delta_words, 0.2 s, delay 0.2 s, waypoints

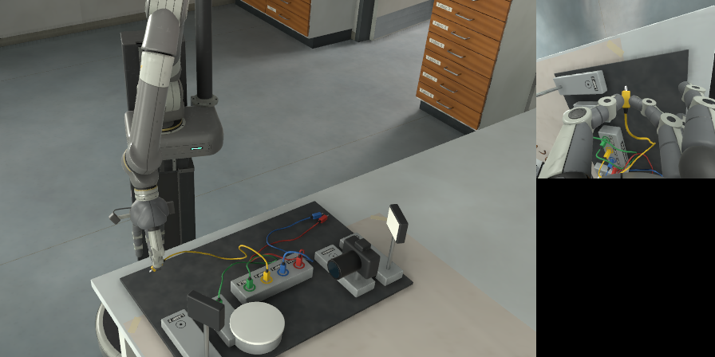R -247 1153 1275, 12 94 -31, -34 34 88, 6, tips 0 -15 175, 30 95 176, 0 15 177, -30 104 173. Base. Camera 1285, 2 57 82, 100 -4 0

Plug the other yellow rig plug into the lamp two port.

R right 11 up 2 near 32 tipaway 3 cw 5 tipright 16 close 6t500535478i500499500m500448462r500496502 B500500500
